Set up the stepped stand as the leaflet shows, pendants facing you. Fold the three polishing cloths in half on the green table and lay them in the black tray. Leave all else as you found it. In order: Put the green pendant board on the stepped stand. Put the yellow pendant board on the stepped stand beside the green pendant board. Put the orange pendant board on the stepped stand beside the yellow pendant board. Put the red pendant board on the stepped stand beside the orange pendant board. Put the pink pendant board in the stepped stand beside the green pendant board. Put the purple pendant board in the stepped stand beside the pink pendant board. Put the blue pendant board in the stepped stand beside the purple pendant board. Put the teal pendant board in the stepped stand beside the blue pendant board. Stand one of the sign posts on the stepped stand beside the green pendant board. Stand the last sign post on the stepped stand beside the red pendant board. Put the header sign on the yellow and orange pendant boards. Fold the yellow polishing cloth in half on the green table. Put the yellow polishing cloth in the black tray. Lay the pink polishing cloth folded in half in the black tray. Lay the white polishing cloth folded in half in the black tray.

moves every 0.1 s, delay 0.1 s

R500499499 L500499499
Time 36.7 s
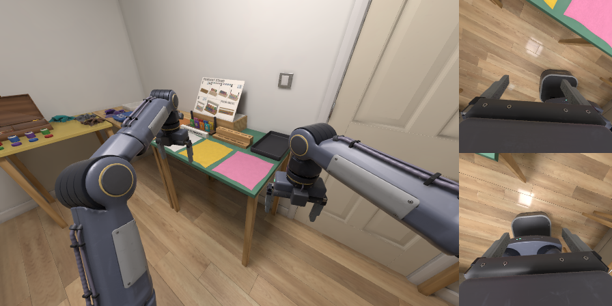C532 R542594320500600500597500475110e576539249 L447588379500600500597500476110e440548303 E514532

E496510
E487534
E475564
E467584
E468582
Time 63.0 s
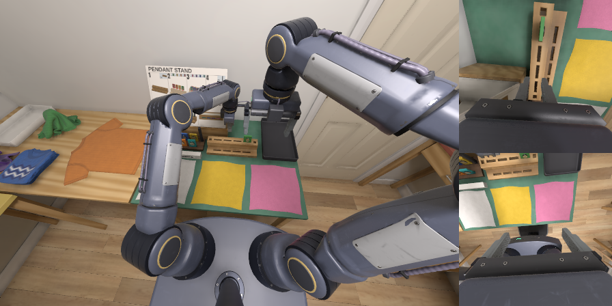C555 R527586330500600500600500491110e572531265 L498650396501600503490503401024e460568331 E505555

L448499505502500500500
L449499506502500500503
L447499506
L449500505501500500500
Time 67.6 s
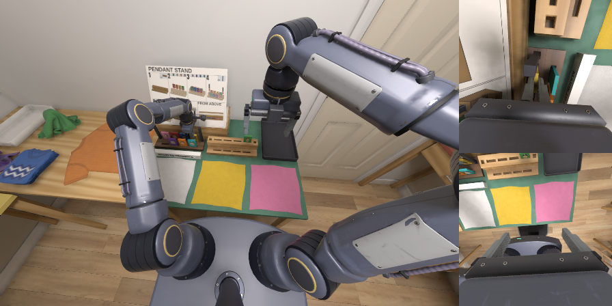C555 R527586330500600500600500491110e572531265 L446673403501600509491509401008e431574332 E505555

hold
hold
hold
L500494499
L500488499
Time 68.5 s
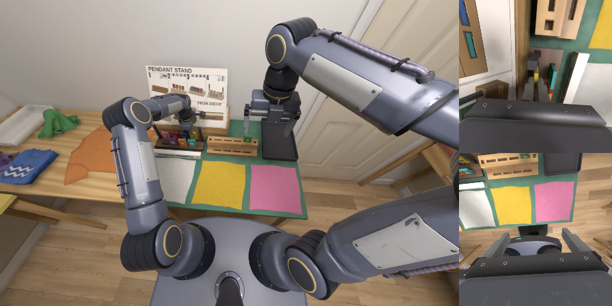C555 R527586330500600500600500491110e572531265 L446666403501600509491509401007e431572330 E505555

L500461498
L500455498
L502450497
L508451495
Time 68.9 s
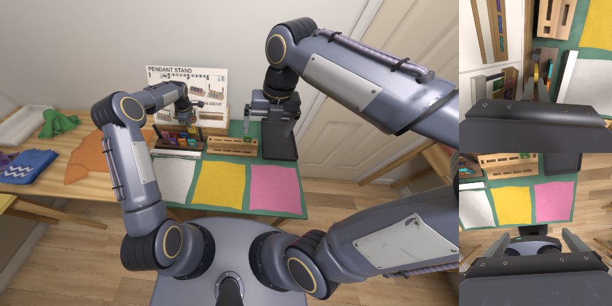C555 R527586330500600500600500491110e572531265 L446649403501600509491509401007e431565326 E505555

L524464493498500501500
L540481491496500501500
L551494491495500501500
L554499491495500500500
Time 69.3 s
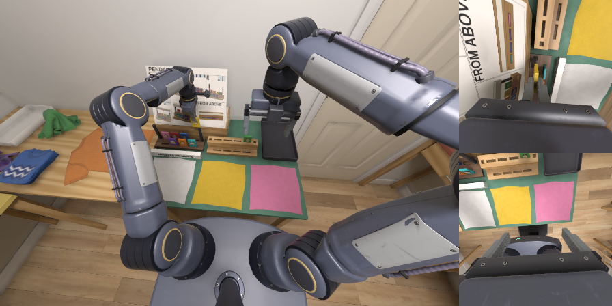C555 R527586330500600500600500491110e572531265 L458637400500600505491505401007e436559323 E505555

L553502490496500500500
L553504491
L552505493499500500500
L552506494
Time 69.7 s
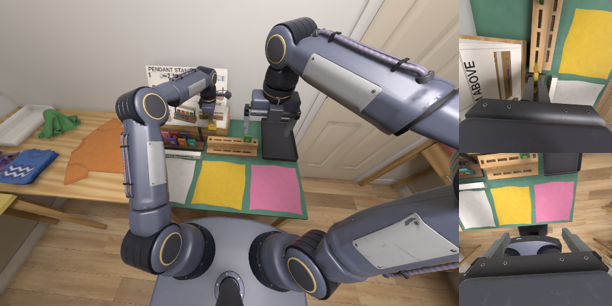C555 R527586330500600500600500491110e572531265 L477637397500600501491501400007e447561326 E505555

L552507495
L551508494
L545510495
L537512496
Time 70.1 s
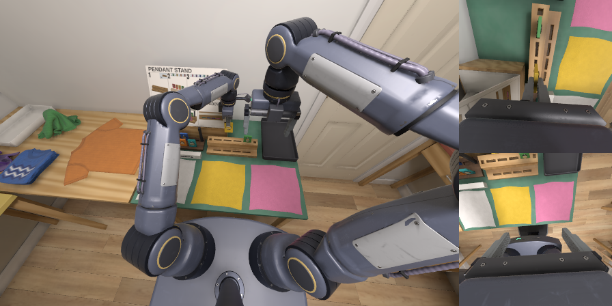C555 R527586330500600500600500491110e572531265 L501641395499600500491500400007e460565329 E505555

L527518497
L516522498
L507524498
L503524498
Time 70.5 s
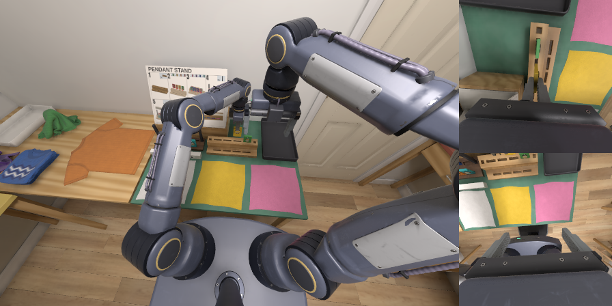C555 R527586330500600500600500491110e572531265 L511649394499600500491500400007e468571331 E505555

L500520499
L500513499
L499506499
hold
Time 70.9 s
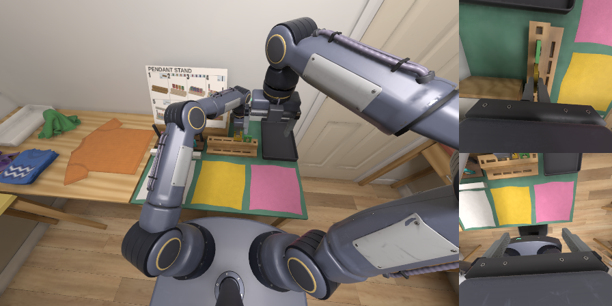C555 R527586330500600500600500491110e572531265 L512657394500600500491500400007e469574332 E505555

hold
L500499499
hold
L500501499
L499504499
L499505499
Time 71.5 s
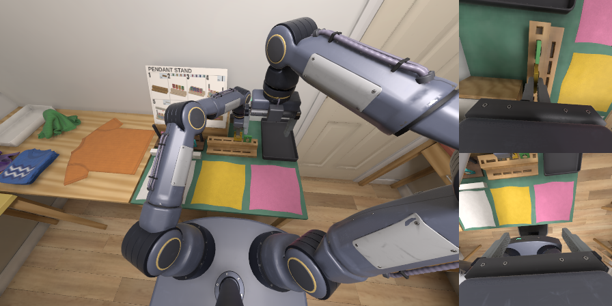C555 R527586330500600500600500491110e572531265 L512658394500600500491500400007e469574333 E505555

L499505499
L499505499
L500499499
hold
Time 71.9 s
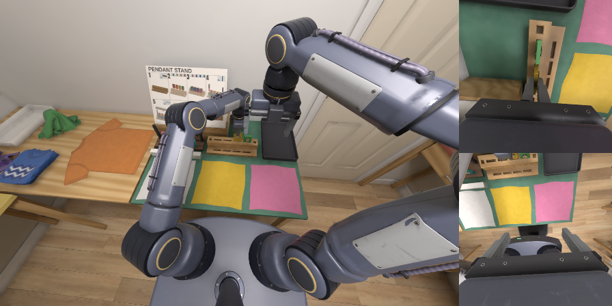C555 R527586330500600500600500491110e572531265 L512659394500600500491500400007e469575333 E505555

hold
hold
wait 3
L499500499
L499501498
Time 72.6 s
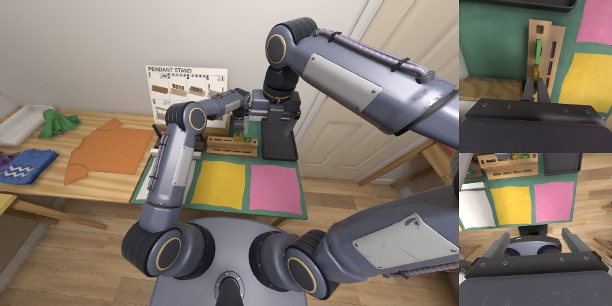C555 R527586330500600500600500491110e572531265 L512659394499600500491500400007e469575333 E505555

L499503498
L499504499
L499504500
L499504499
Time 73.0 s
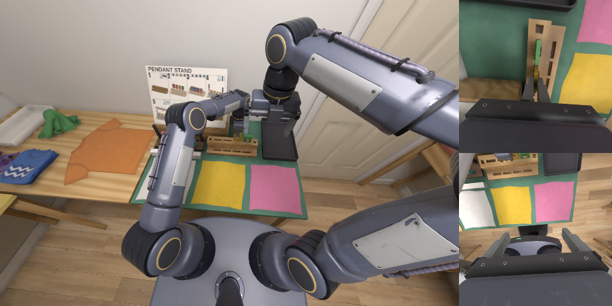C555 R527586330500600500600500491110e572531265 L512660394500600500491500400007e469575333 E505555

L500504499
L500505499
L500505499
L499504499
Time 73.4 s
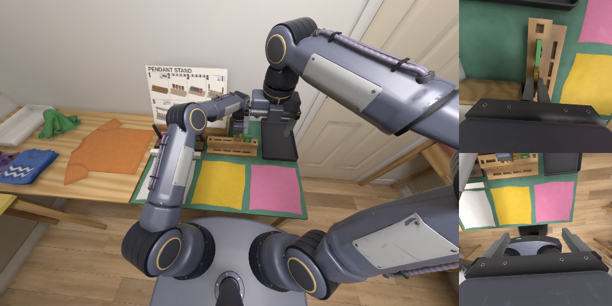C555 R527586330500600500600500491110e572531265 L512663394500600500491500400007e469577334 E505555

L499503499
hold
hold
L500500499500500500517
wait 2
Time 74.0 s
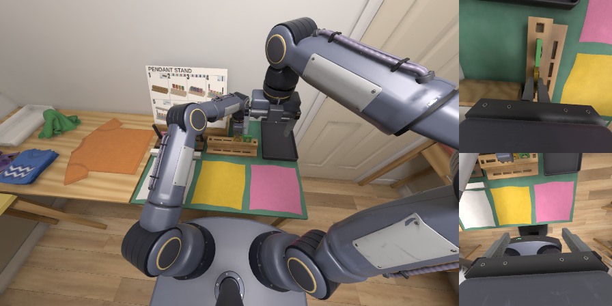C555 R527586330500600500600500491110e572531265 L511664394500600500491500400007e469577334 E505555

hold
hold
hold
hold
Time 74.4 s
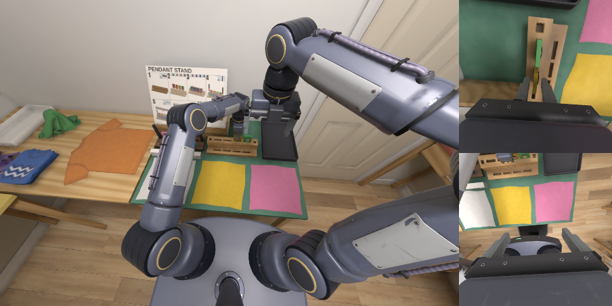C555 R527586330500600500600500491110e572531265 L511664394500600500491500400024e469577334 E505555

hold
L499500499
hold
hold
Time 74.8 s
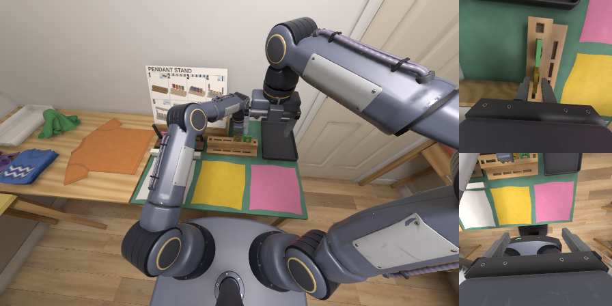C555 R527586330500600500600500491110e572531265 L512664394500600500491500400024e469577334 E505555

L499499499
hold
hold
L500494499
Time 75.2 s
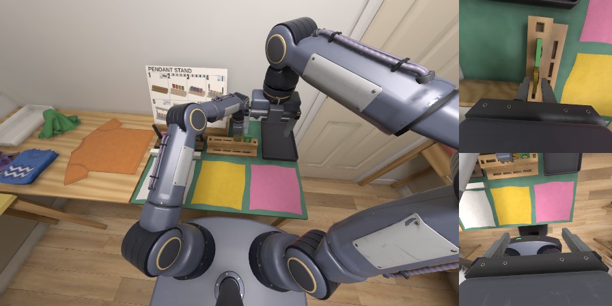C555 R527586330500600500600500491110e572531265 L511664394500600500491500400024e469577334 E505555

L500488499
L499480499
L496475498
L485475499
